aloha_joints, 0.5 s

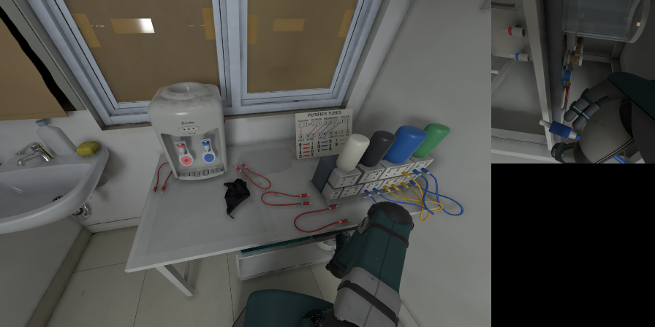R joints 30 77 115 -84 -57, 495 -276 501, 32 -77 -56, 95 22 23, 31, tips 14 24 124, 21 70 125, 4 70 126. Torso joints 437. Base. Camera 22 190 1397, 73 15 -66, 20 -98 0
[0.527, 1.351, 2.001, -1.469, -0.992, 0.32, 0.014, 0.024, 0.124, 0.021, 0.070, 0.125, 0.004, 0.070, 0.126, 0.437, 0.000, 0.000, 0.000]

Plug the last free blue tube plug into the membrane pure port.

[0.530, 1.367, 1.983, -1.491, -0.970, 0.14, 0.015, 0.032, 0.124, 0.021, 0.059, 0.126, 0.004, 0.058, 0.126, 0.437, 0.000, 0.000, 0.000]
